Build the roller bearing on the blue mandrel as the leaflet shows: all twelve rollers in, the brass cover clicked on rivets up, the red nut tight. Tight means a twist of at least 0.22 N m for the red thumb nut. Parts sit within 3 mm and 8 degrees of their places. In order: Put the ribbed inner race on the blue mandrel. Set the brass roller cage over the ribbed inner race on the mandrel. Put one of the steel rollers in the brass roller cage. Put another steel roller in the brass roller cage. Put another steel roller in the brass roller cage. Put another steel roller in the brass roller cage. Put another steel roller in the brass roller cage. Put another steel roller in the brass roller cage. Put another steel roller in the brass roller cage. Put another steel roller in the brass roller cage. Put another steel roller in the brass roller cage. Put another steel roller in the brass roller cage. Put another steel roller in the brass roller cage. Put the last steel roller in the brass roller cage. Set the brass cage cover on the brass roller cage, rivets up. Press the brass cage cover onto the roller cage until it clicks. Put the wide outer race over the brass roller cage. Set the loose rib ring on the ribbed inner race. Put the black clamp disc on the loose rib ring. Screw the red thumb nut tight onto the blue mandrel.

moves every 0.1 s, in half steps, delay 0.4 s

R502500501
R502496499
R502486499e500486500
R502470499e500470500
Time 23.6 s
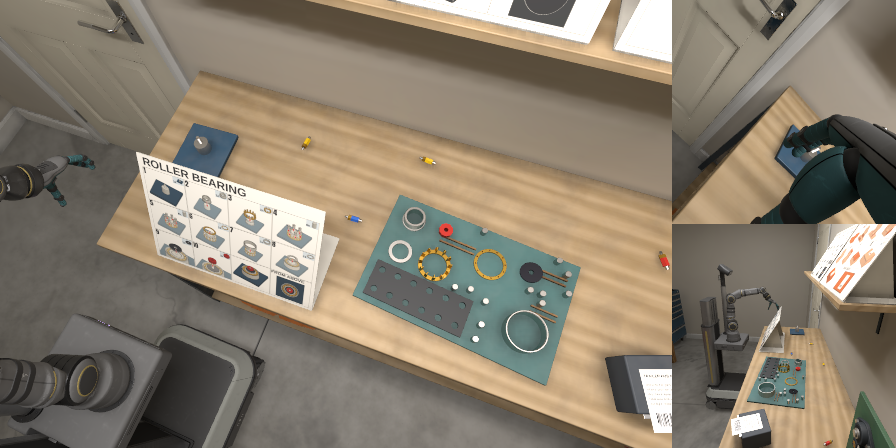C569 R346702353500600500536500593081t513490603i518589604m503590605e340673251

R502452501e500454500
R502436501e501444502
R502430501e501440504
R502430499e501440502
R502434499e501440502
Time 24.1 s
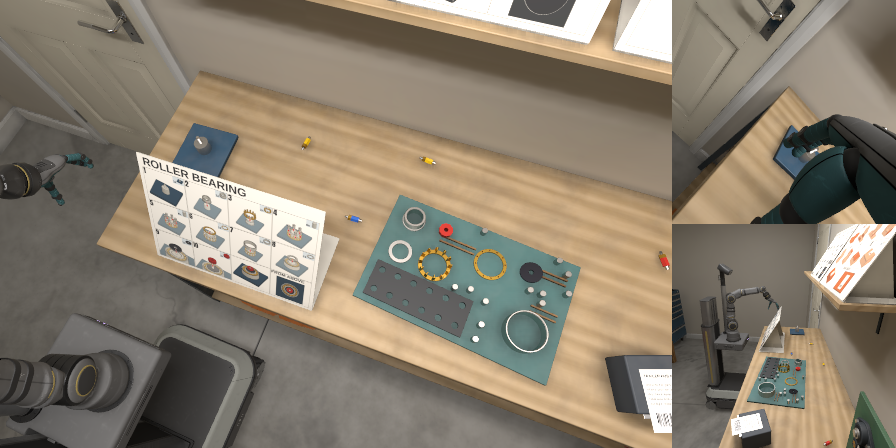C569 R346698353500600500536500593081t513490603i518589604m503590605e340670251

R500438500e500440500
R501440502e500440500
R501440502e500440500
R502442501e500440500
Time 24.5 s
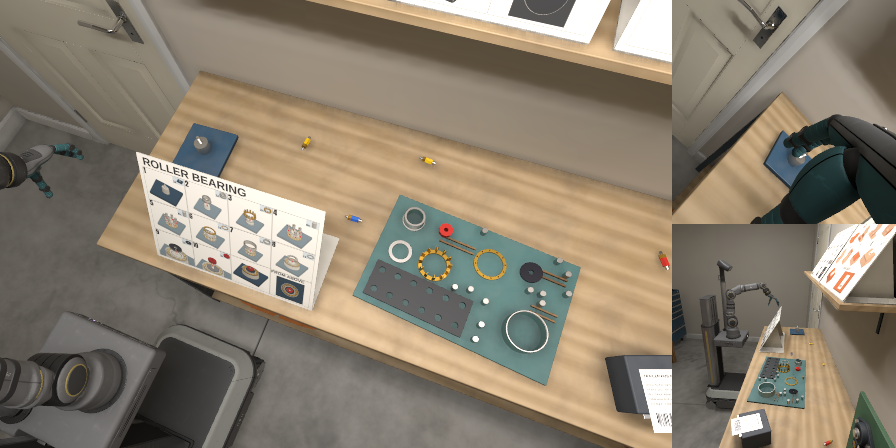C569 R346688353500600500536500593081t513490603i518589604m503590605e340661251

R502442501e500440500
R502440499e500440500
R502440499e500440500
R502442499e499440498
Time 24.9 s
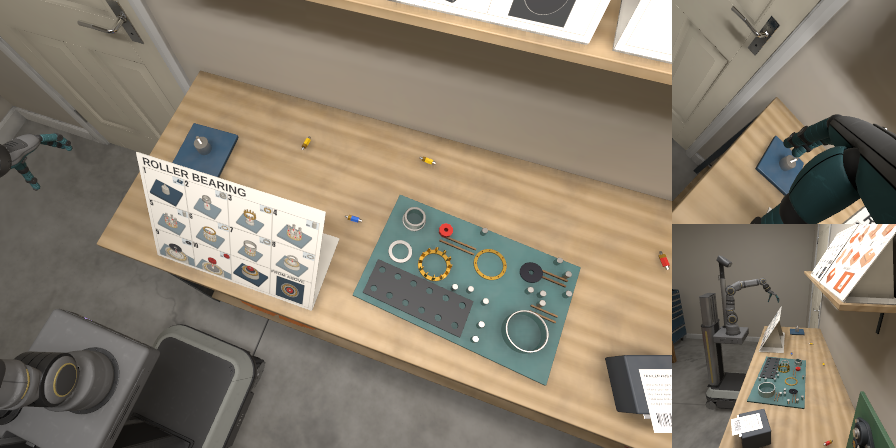C569 R346679353500600500536500593081t513490603i518589604m503590605e340652251

R502452501e499440496
R502468501e499454496
R502482501
hold
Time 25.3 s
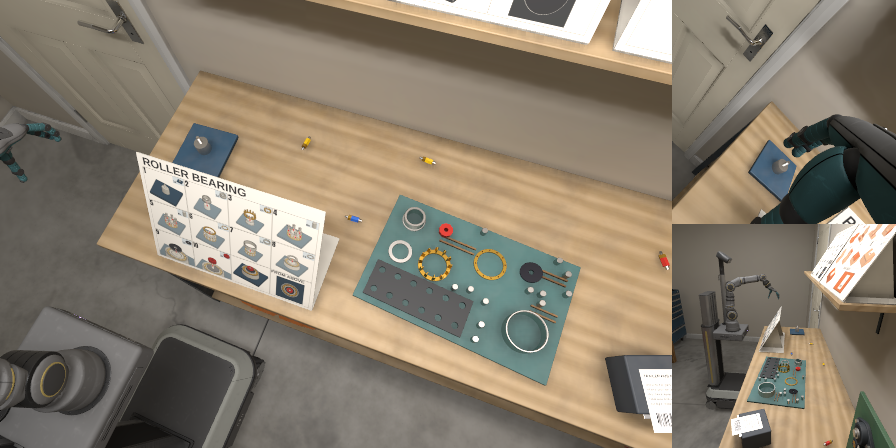C569 R346670353500600500536500593081t513490603i518589604m503590605e340643251

hold
hold
E497500
E481503
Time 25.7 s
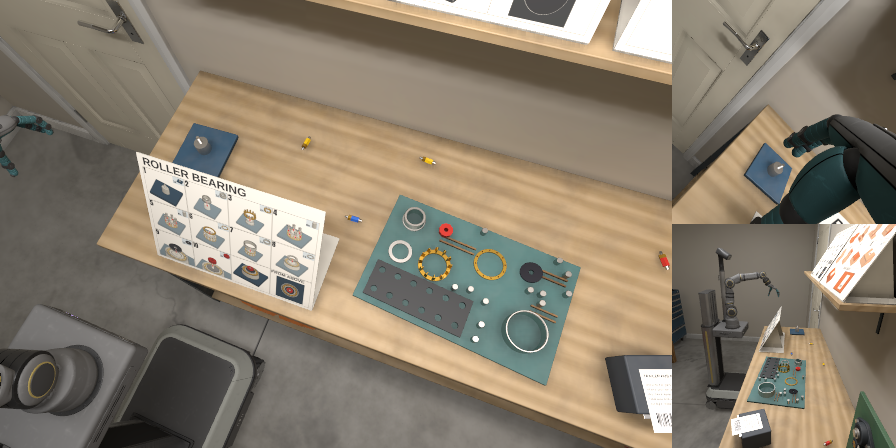C569 R346667353500600500536500593081t513490603i518589604m503590605e340637251

E452507
E417513
E385518
E363521
E355522
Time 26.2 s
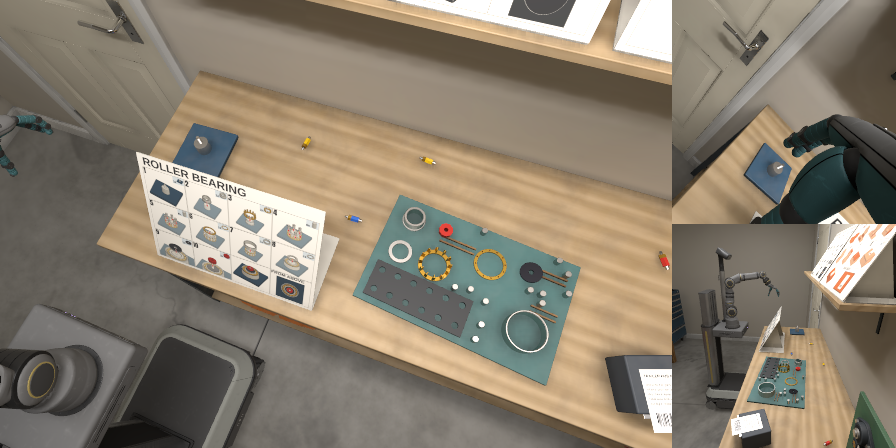C569 R346666353500600500536500593081t513490603i518589604m503590605e340637251

E363521
E385518
E419513
hold
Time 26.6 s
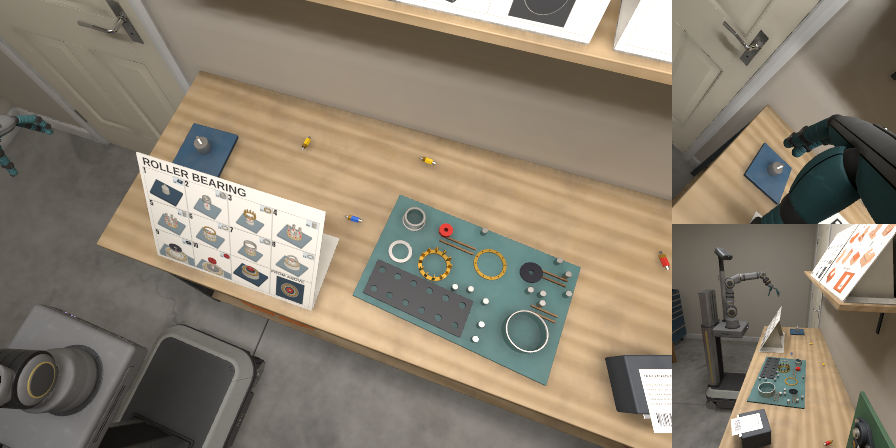C569 R346666353500600500536500593081t513490603i518589604m503590605e340637251

hold
hold
hold
hold
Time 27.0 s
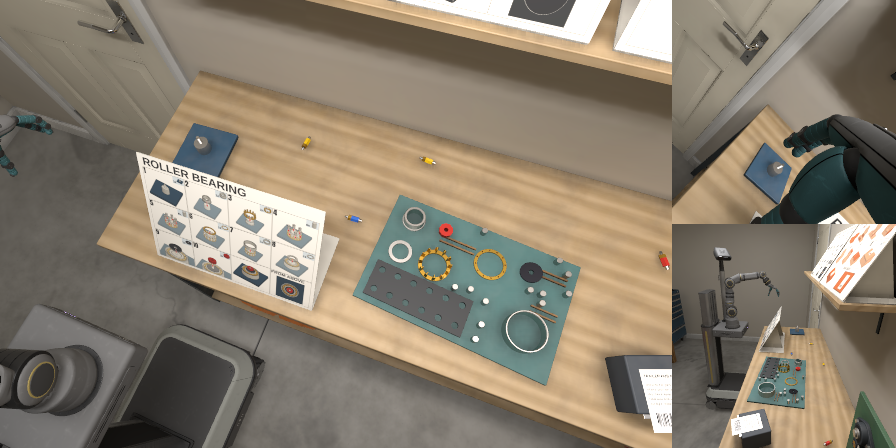C569 R346666353500600500536500593081t513490603i518589604m503590605e340637251

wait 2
B500499500
B501494500
B502487500
B502479500
B503473500
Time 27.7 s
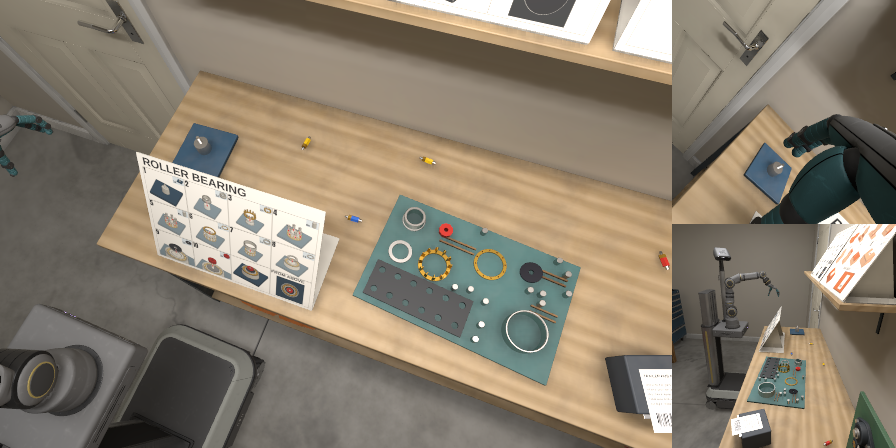C569 R346666353500600500536500593081t513490603i518589604m503590605e340637251

B504466500
B505459500
B505453500
B506447500
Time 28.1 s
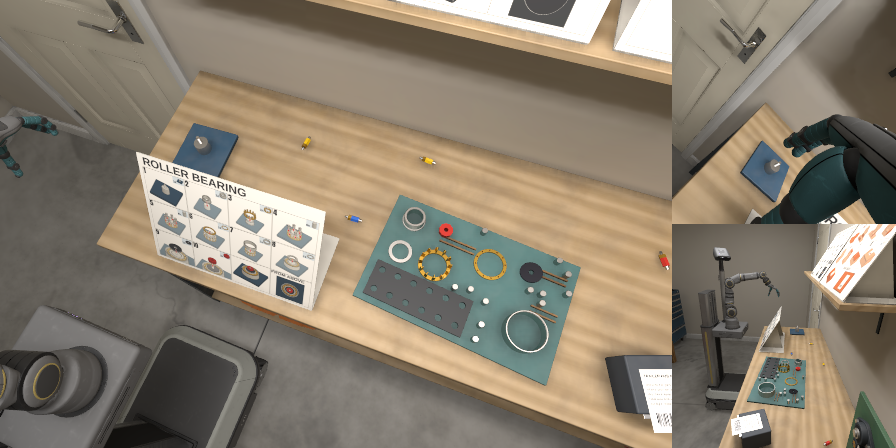C569 R351666351500600500536500593081t513490603i518589604m503590605e347637249

B507442500
B507437500
B507433500
B508429500
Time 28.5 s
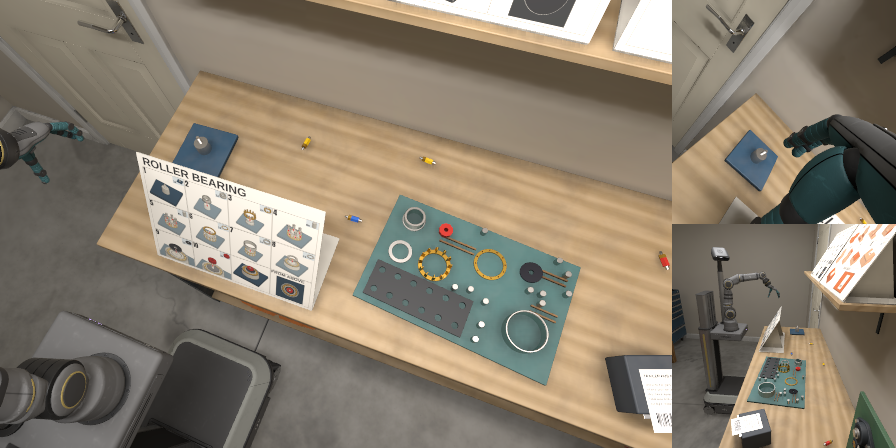C569 R368666347500600500536500593081t513490603i518589604m503590605e365637244

B509426500
B509424500
B509422500
B509421501
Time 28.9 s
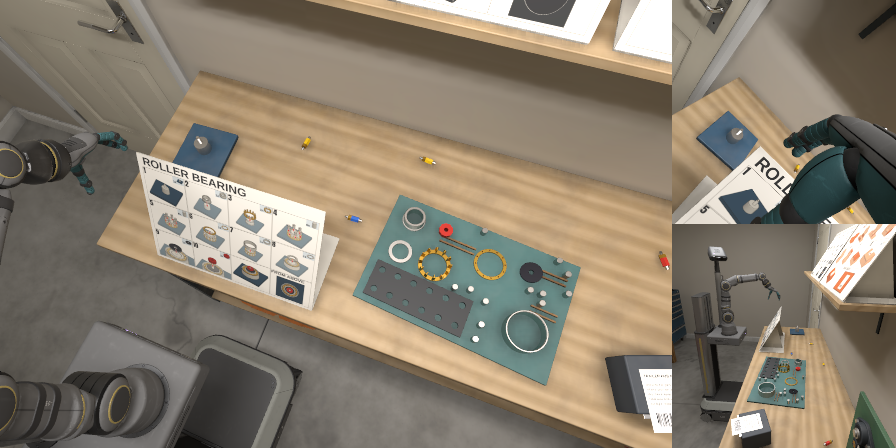C569 R392666340500600500536500593081t513490603i518589604m503590605e390637238

B509421501
B509422500
B509423500
B509424500
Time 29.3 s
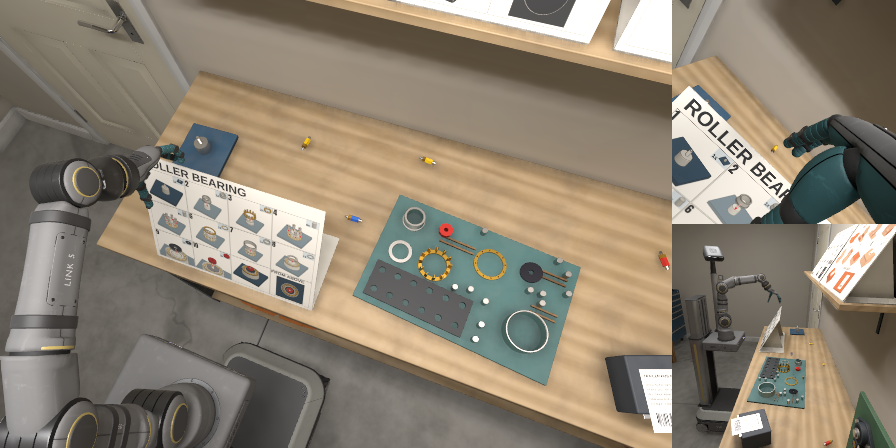C569 R422666333500600500536500593081t513490603i518589604m503590605e420637230

B508426500
B508429500
B507433500
B507438500
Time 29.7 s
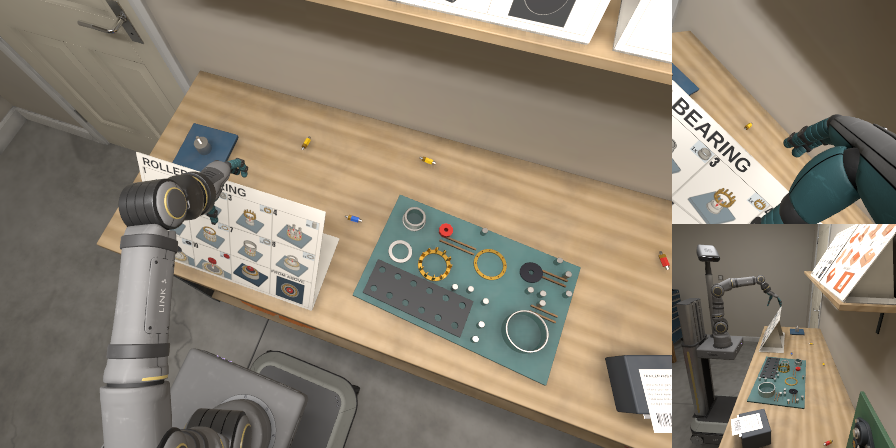C569 R452666325500600500536500593081t513490603i518589604m503590605e450637222

B506442500
B506448500
B506453500
B505460500
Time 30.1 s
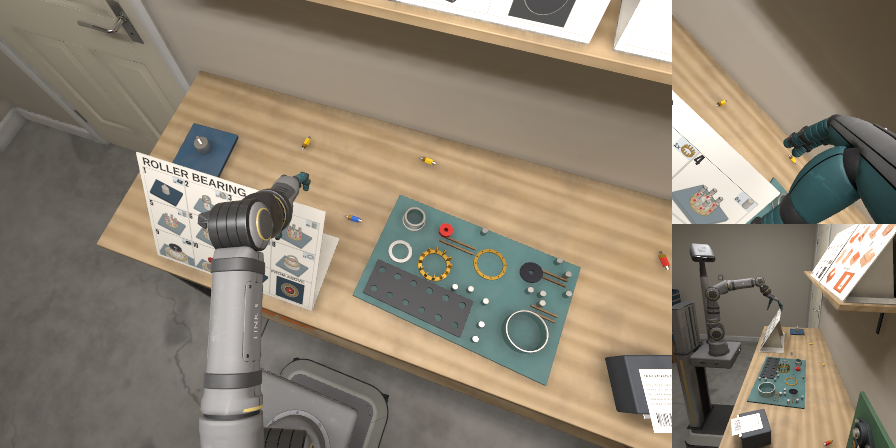C569 R480666318500600500536500593081t513490603i518589604m503590605e477637215

B504466500
B503473500
B502480500
B501487500
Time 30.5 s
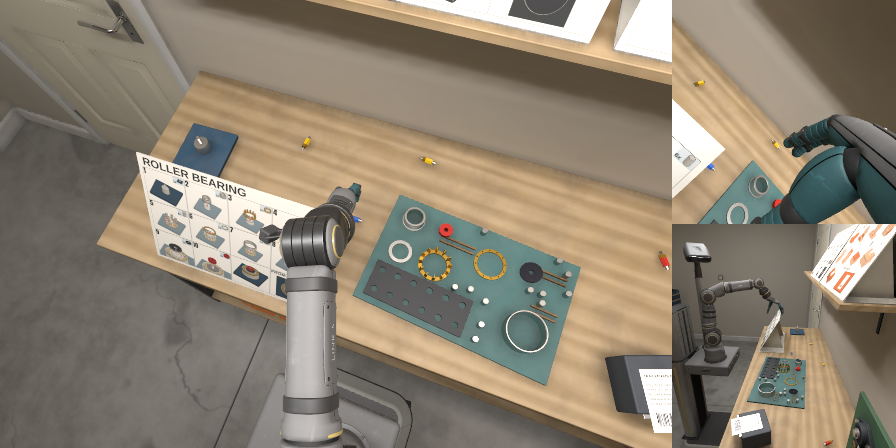C569 R499666313500600500536500593081t513490603i518589604m503590605e496637210

hold
hold
hold
hold
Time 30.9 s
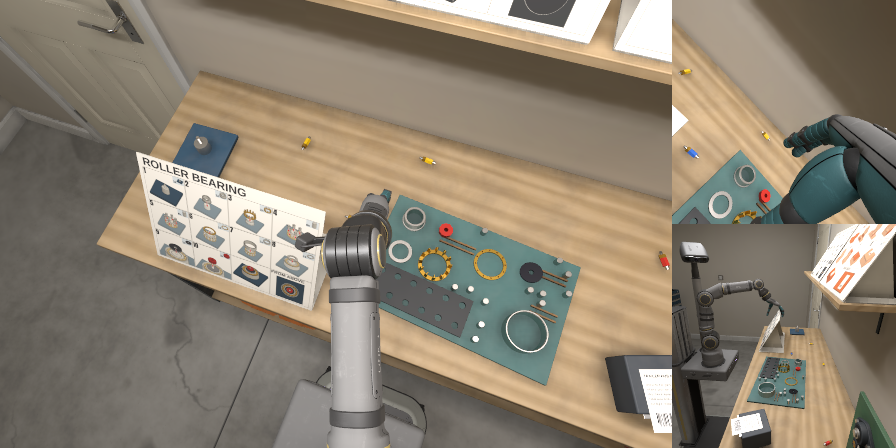C569 R510666310500600500536500593081t513490603i518589604m503590605e504637208

hold
E502500
E519503
E549507
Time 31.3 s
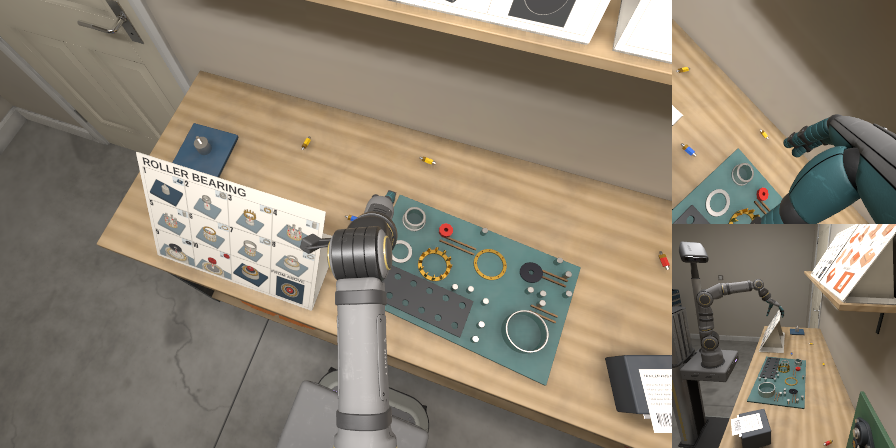C569 R510666310500600500536500593081t513490603i518589604m503590605e504637208

E582513
E605516
E607517
E587513
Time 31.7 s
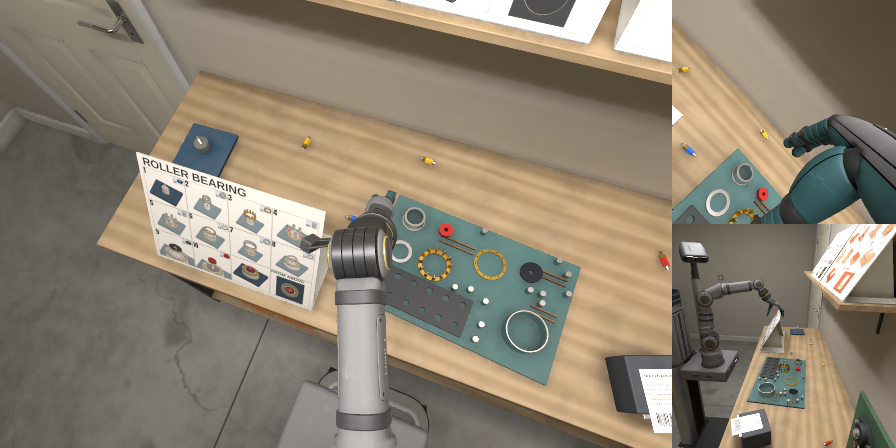C569 R510666310500600500536500593081t513490603i518589604m503590605e504637208

hold
hold
hold
hold
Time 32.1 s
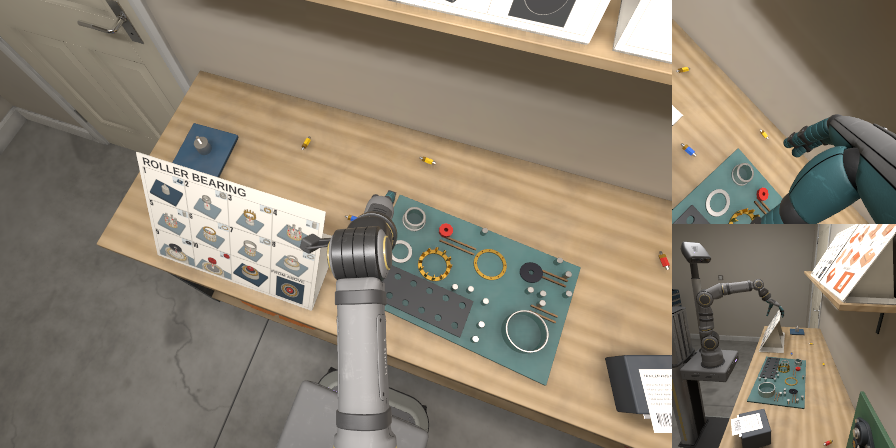C569 R510666310500600500536500593081t513490603i518589604m503590605e504637208

hold
hold
hold
R512520511t500504501i500496501m500496500
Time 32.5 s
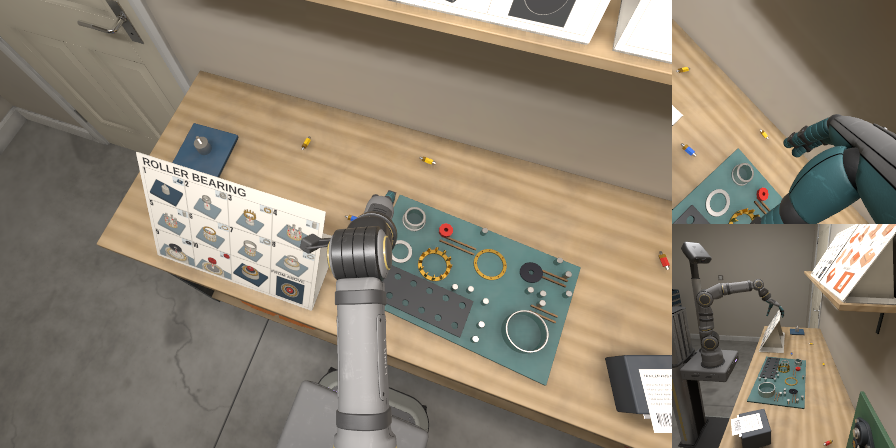C569 R510666310500600500536500593081t513490603i518589604m503590605e504637208

R521542524t500510501i500490501m500490500
R538578541500504500500t500506501i500494501m500498500
R548604556500508500500t500520502i500488502m500493500
R560628567500514500500t500503500i500498500m500497500
R565642573500516500500t500501499i500498499m500495500
R569650578500520500500m500497500
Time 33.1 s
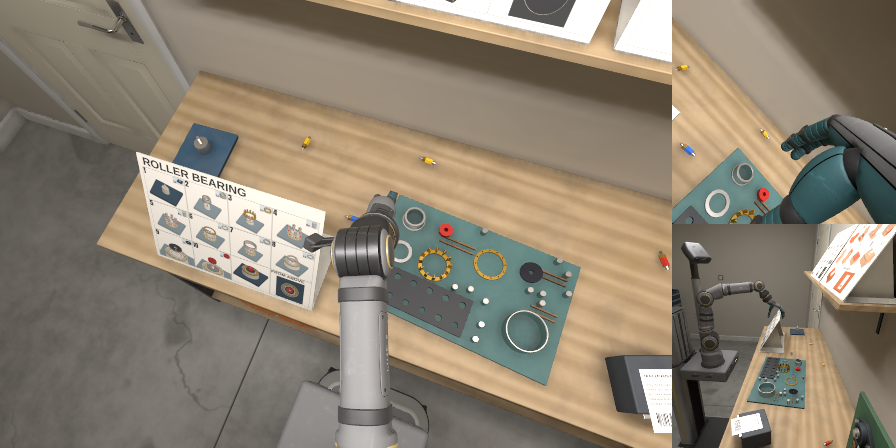C569 R512671312500600500536500593072t513497605i518581606m503583605e505637210

R570654579501520502500t500514500i500492501m500493500
R572656581503522500500t500499500i500501500m500499500
R572656581503520500500i500502500
R568648576502518499500i500504499m500502500
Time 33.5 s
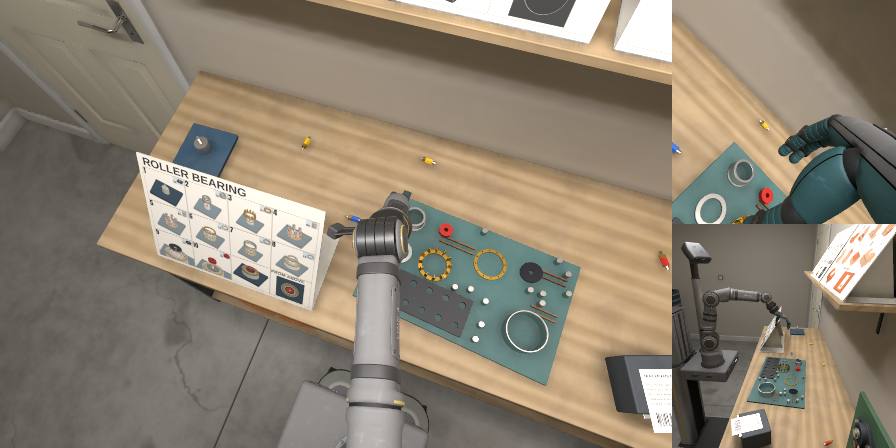C569 R521691322500600499543501590064t513502605i518577605m503579605e506638220

R561636571502514499500
R552612558502510499500
R539586546
R526554528
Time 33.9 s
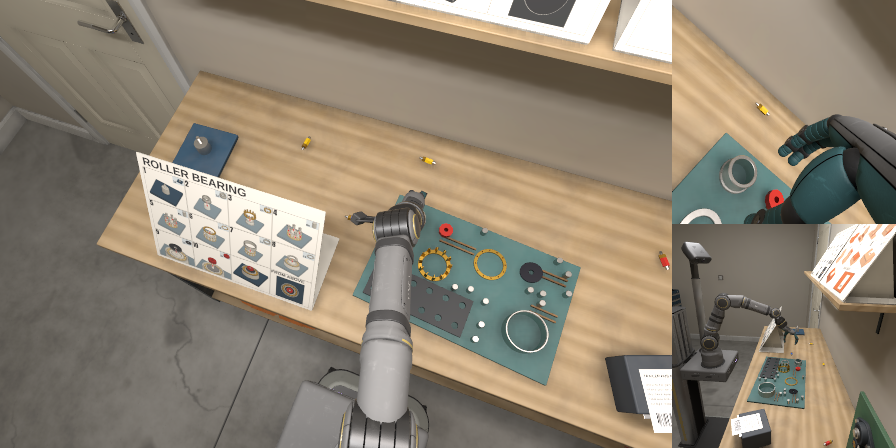C569 R531714334500600499552501585063t513502605i518577606m503577605e509644236

hold
hold
hold
R501500502
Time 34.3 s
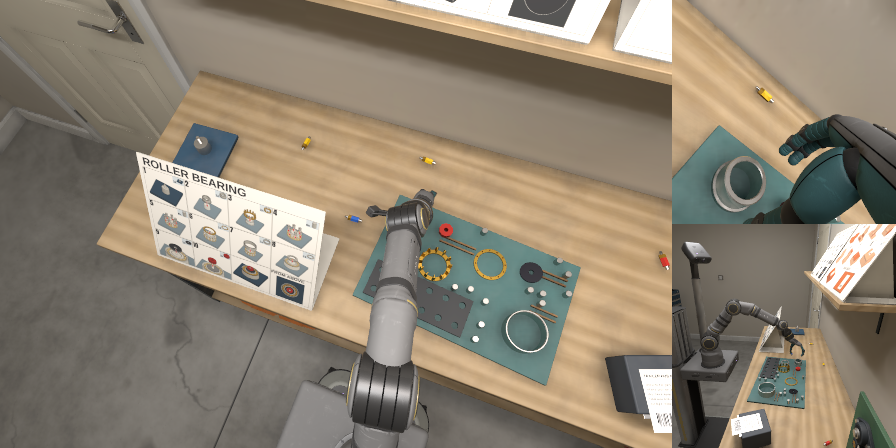C569 R538729342500600499556501583064t513501605i518577605m503577605e511651248

hold
hold
R499520508
R497542515
R497560518
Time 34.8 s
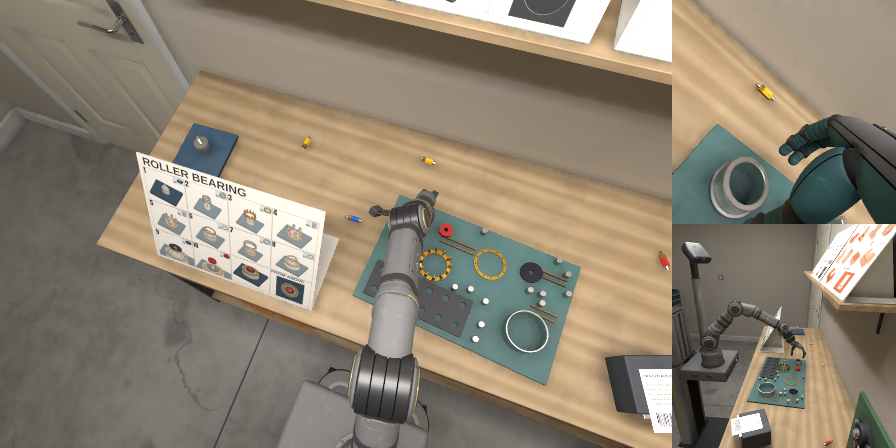C569 R539730343500600500556500583064t513501605i518577605m503577605e511652249

R497564515
R499550508
hold
hold
hold
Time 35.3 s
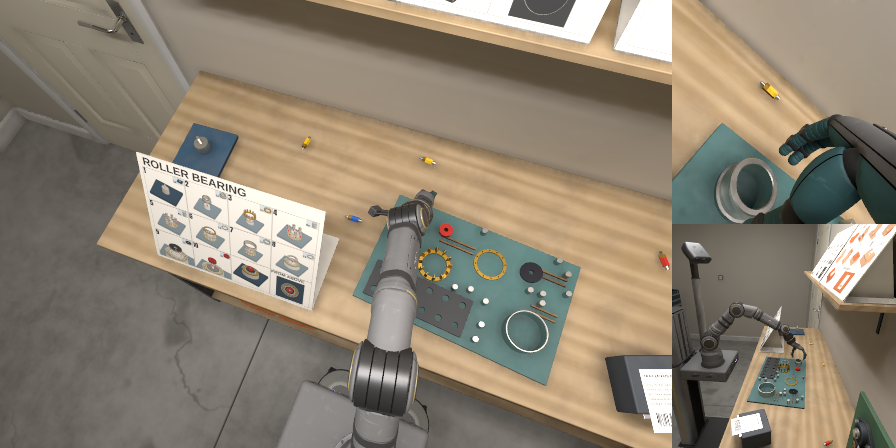C569 R538736345500600500556500583064t513501605i518577605m503577605e511655253

hold
hold
Rt500505500i500495500m500495500
hold
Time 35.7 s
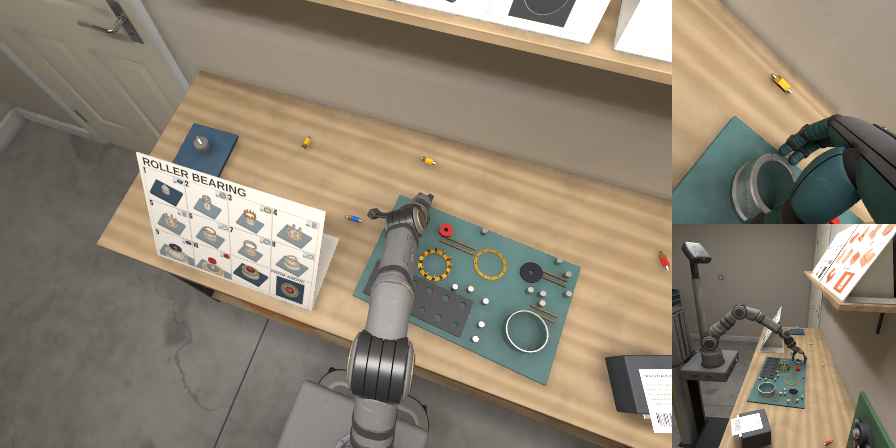C569 R538741346500600500556500583064t513501605i518577605m503577605e510657255

Ri500495500m500495500
Rt500504500i500495500m500495500
Rt500504500i500495500m500495500
Rt500504500i500495500m500495500
Rt500499500i500495500m500495500
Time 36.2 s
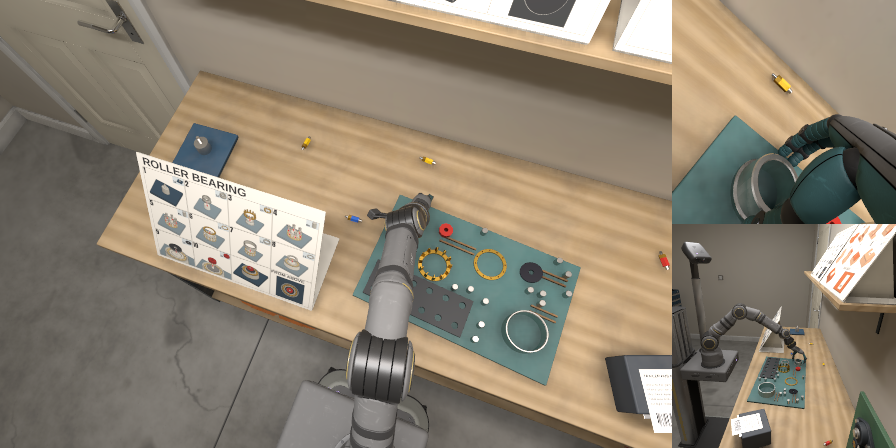C569 R538741346500600500556500583056t513505605i518573605m504573605e510657255

Ri500495500m500495500
Rt500505500i500498500m500499500
Rt501515499i500494499m500498499
Rt501523497i500490498m500496498
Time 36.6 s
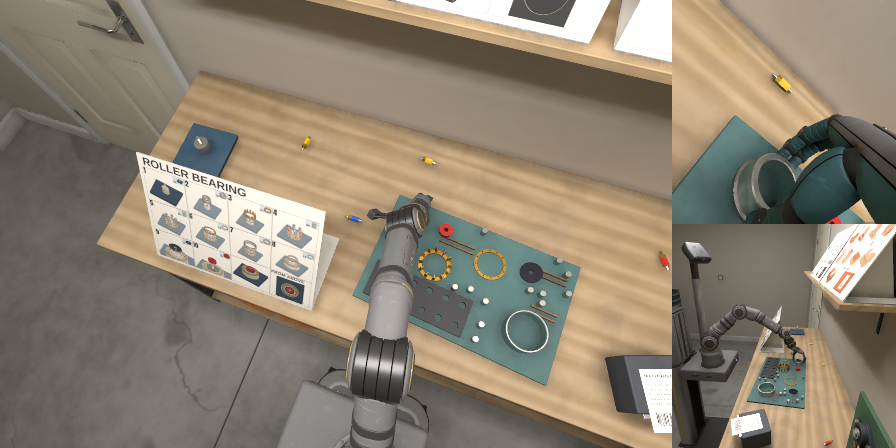C569 R538741346500600500556500583049t513506605i518567605m504567606e510657255

Rt501523497i499488498m500494498
Rt501523497i499486498m500492499
R502498499
hold
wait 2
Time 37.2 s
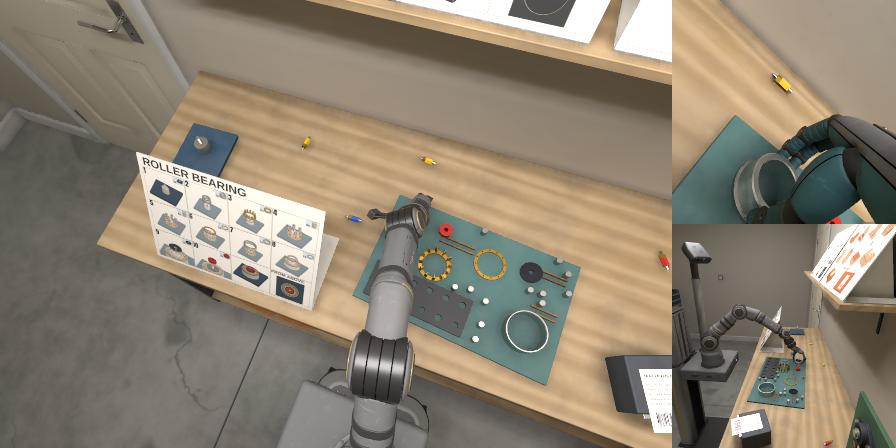C569 R538741346500600500556500583045t513509605i518567605m503567606e510657255

hold
hold
R503498497
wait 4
R503474500
R503446500500502500500
R504404499501510502500
R510372494501522502500
R540362482501536502500
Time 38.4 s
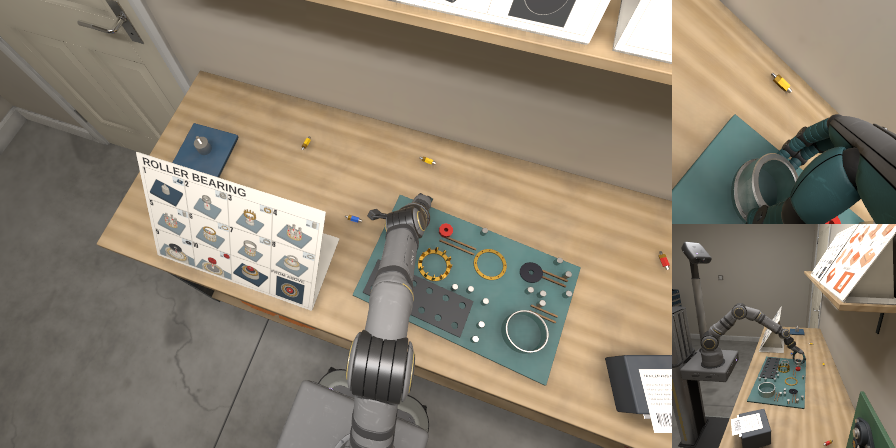C569 R538741345500600500556500583045t513509605i518567605m503567606e510657254

R577370463500546500500
R616402445500554500500
R644434432500558500500
R661460423500558500500
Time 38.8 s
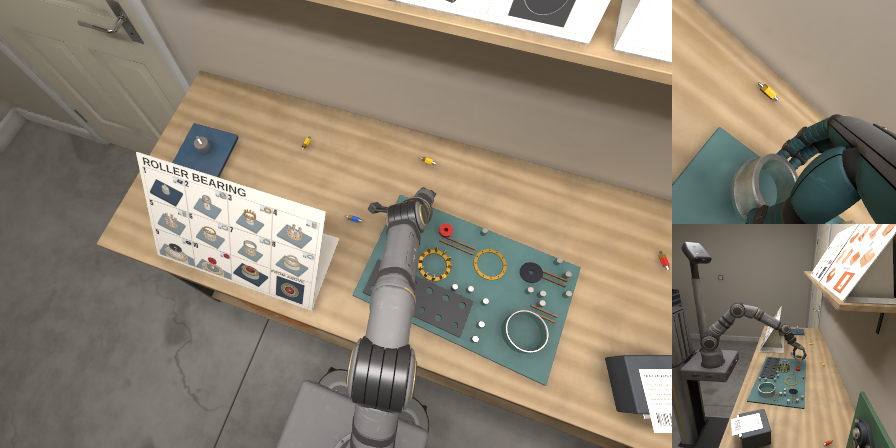C569 R539728345500600500561500579045t513509605i518567605m503567606e510652250

R665472422500556500500
R661476423499550498500
R647480429499540498500
R622484443500526500500
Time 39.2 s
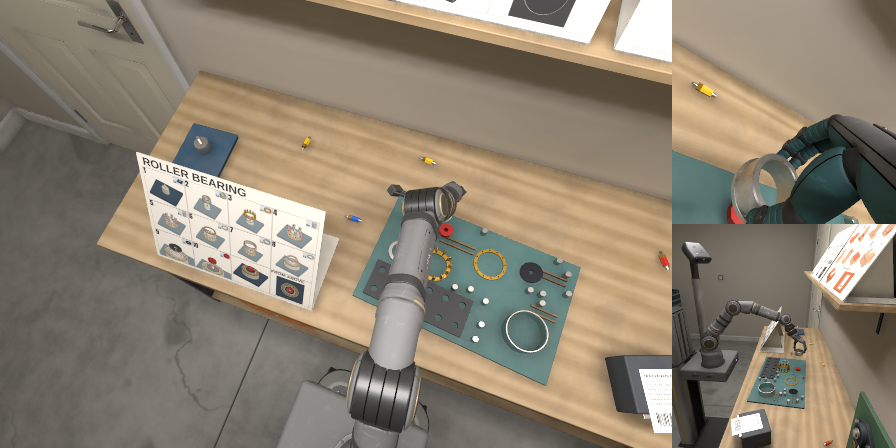C569 R555713337500600501580500560045t513509605i518567605m503567606e512650246

R593488455500514500500
R560492472
R533494483
R513496494
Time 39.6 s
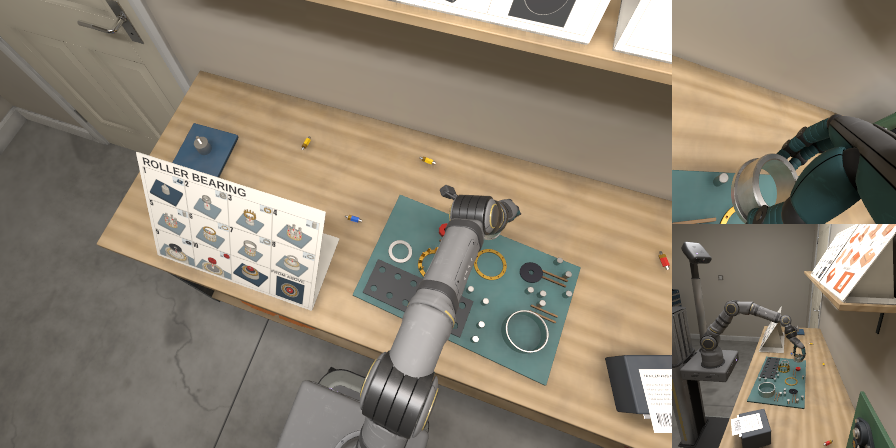C569 R578710326500600500592500538045t513509605i518567605m503567606e518651246

hold
hold
hold
hold
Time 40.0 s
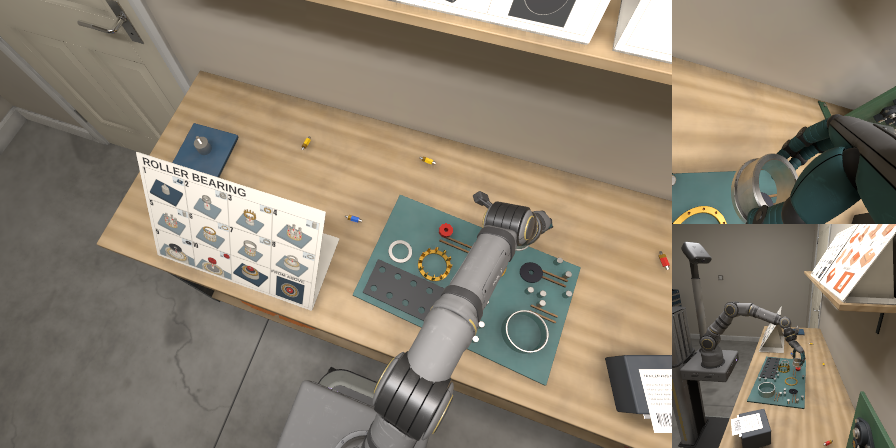C569 R588709322500600501594500535045t513509605i518567605m503567606e520651245

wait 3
R500498500t501522496
hold
Rm501491497
hold
hold
B500501500
B500505500
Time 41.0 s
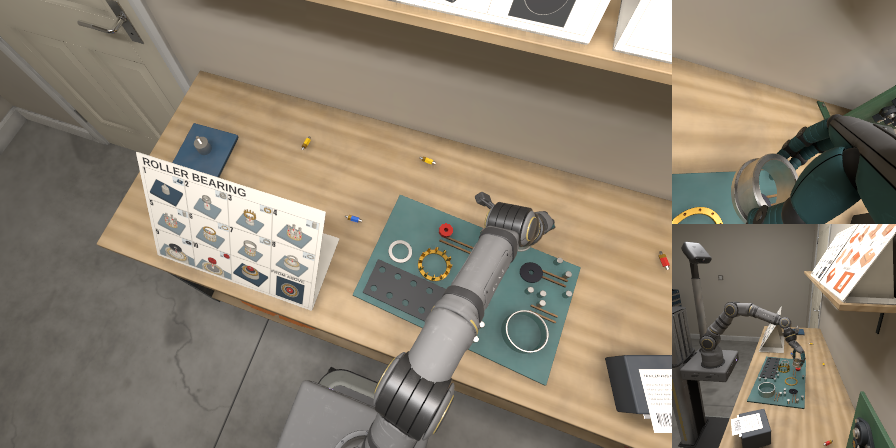C569 R588709322500600501594500535045t513509605i518567605m503567606e520651245

B500511500
B501518500
B501524500
B501530500
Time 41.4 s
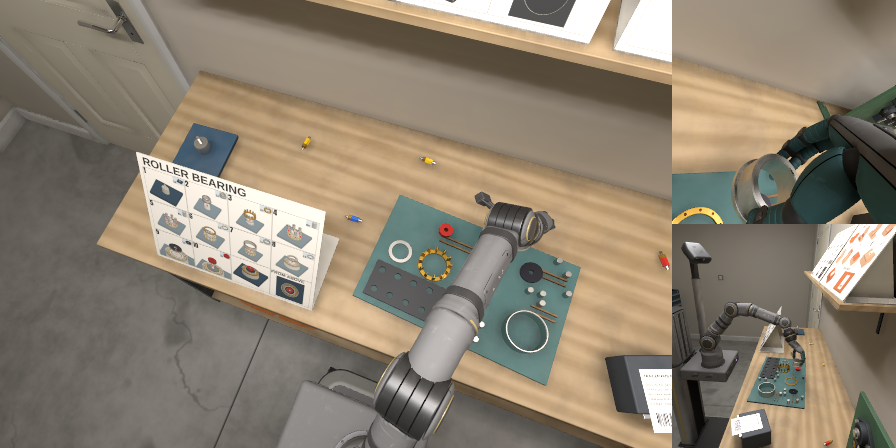C569 R588709322500600501594500535045t513509605i518566605m503567605e520651245

B501536500
B502542500
B502547500
B502552501
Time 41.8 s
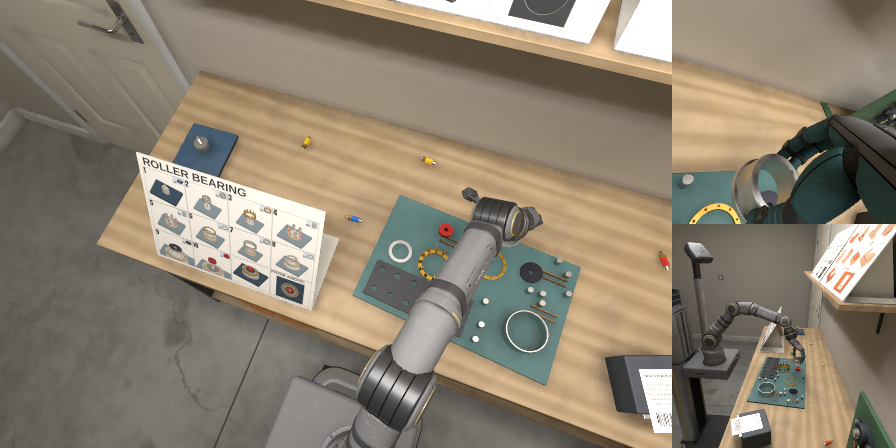C569 R579709325500600501594500535045t513509605i518566605m503567605e512651249

B502557501
B502562500
B502566500
B502569500
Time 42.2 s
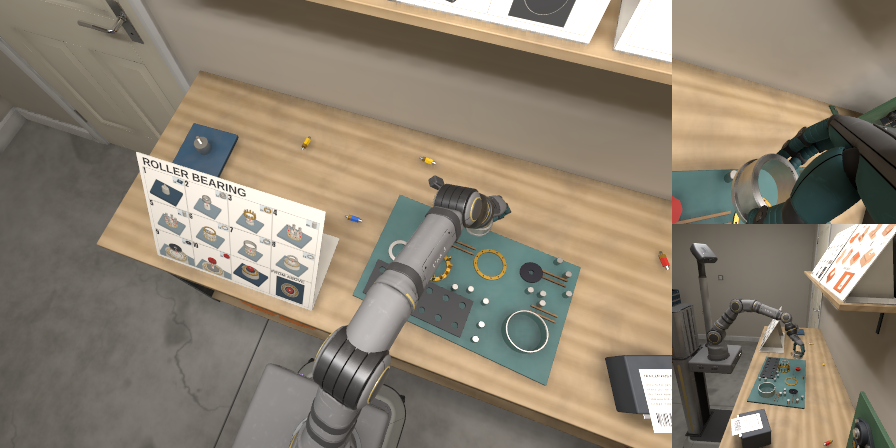C569 R563709332500600501594500535045t513509605i518566605m503567605e495651256

B503572501
B503575500
B503577500
B502579500
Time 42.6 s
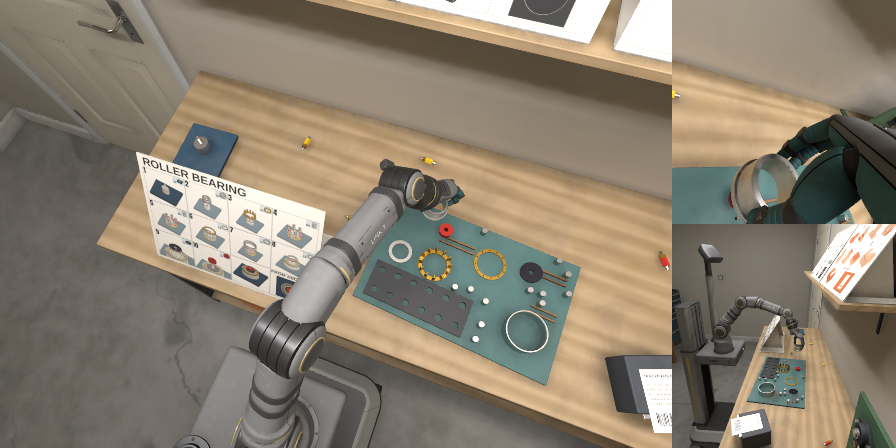C569 R539709343500600501594500535045t513509605i518566605m503567605e471651266

B502580501
B503581501
B503581500
B503580500
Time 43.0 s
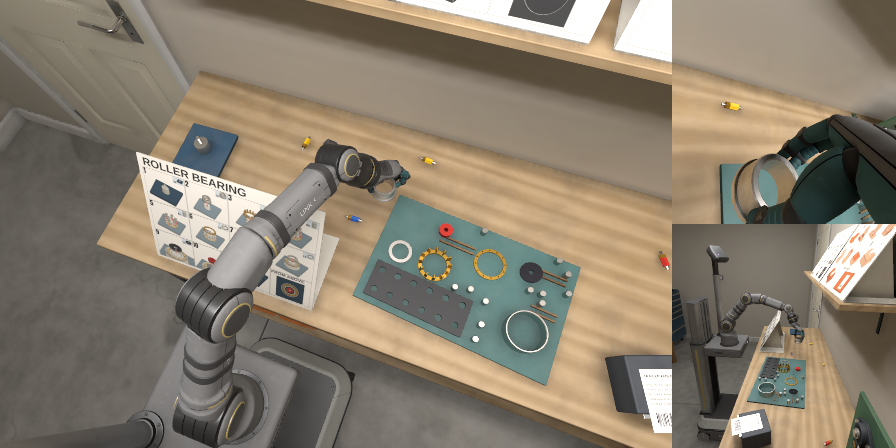C569 R511709355500600501594500535045t513509605i518566605m503567605e443651278

B503579500
B503578501
B503577500
Rm501492498 B502574500
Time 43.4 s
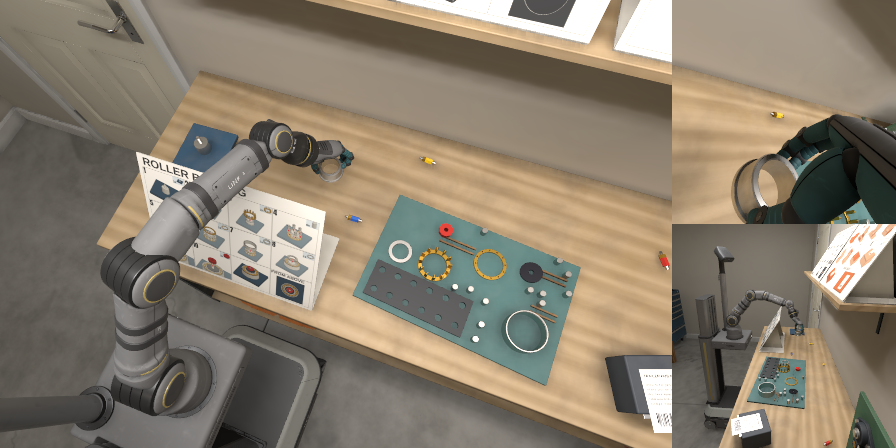C569 R481709367500600501594500535045t513509605i518566605m503567605e413651291

B502571500
B502568501
B503565501
B502560500
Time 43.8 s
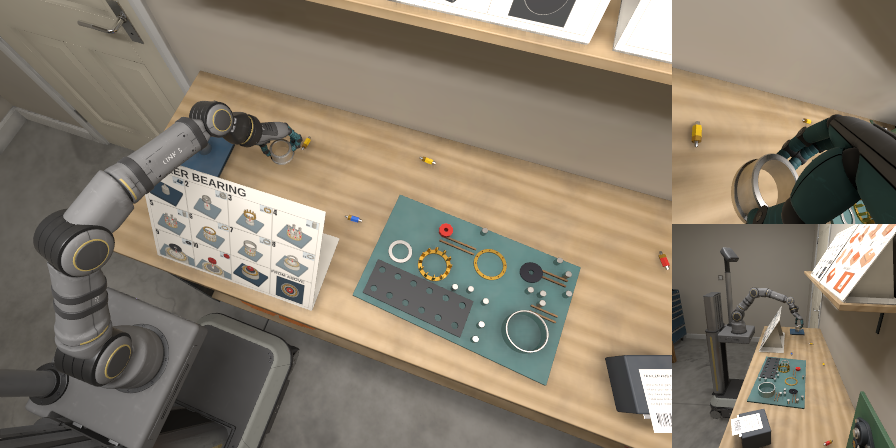C569 R452709379500600501594500535045t513509605i518566605m504567605e385651303

B502556500
B502551500
B502546500
B501540500
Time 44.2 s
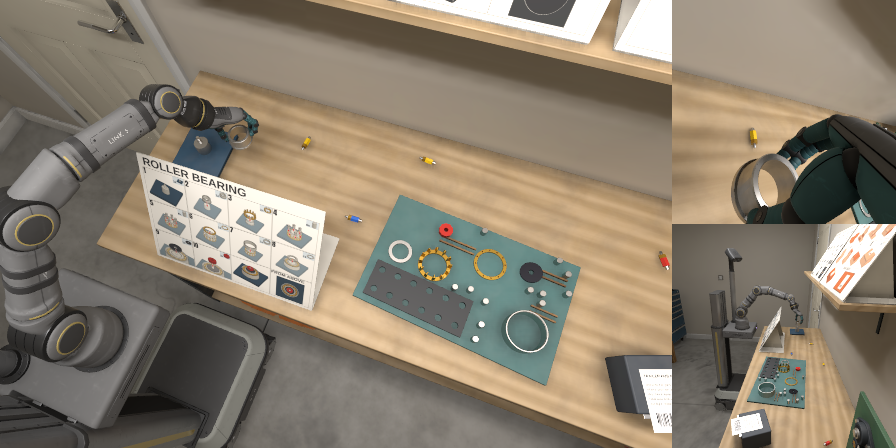C569 R428709390500600500594500535045t513509605i518566605m504567605e361651313

B501534500
B501528500
B501522500
B501516500
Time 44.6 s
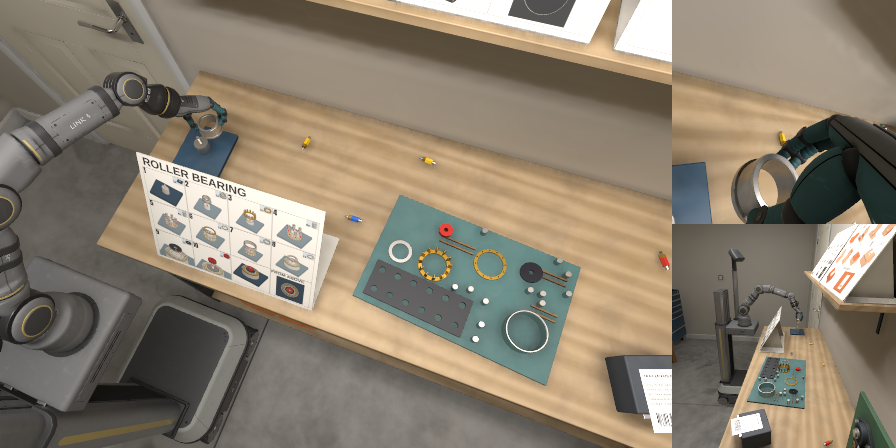C569 R410709397500600500594500535045t513509605i518566605m504567605e343651320

B500510500
hold
hold
hold
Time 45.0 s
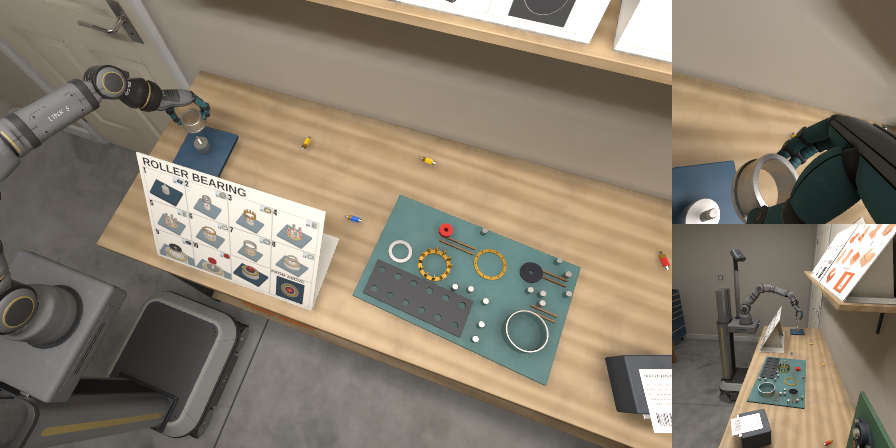C569 R402709401500600501594500535045t513509605i518566605m504567605e335651324

hold
hold
R497514500
R494532500
